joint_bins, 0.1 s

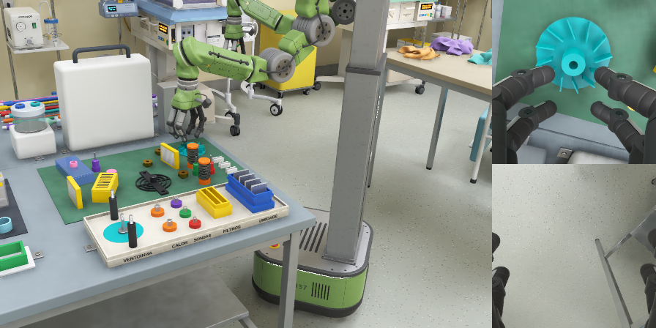R joints 0 -30 80 64 116 152 27, 443 -194 117, 0 0 -100, 1 100 0, 126, tips 18 -74 147, 18 74 147, -18 74 147, -18 -74 147. L joints 48 -17 57 68 130 138 -32, 353 485 52, 5 -2 -100, 38 93 0, 34, tips 19 25 146, 18 -25 146, -18 -24 146, -18 25 147. Torso joints 699. Base. Camera -262 1825 650, 27 -86 -43, -95 -31 3

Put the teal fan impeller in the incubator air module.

128 128 128 128 128 128 128 255 128 128 128 128 128 128 128 128 128 128 128 128 128 129 123 129 131 123 131 68 128 128 128 128 128 128 128 128 128 128 128 128 128 128 128 128
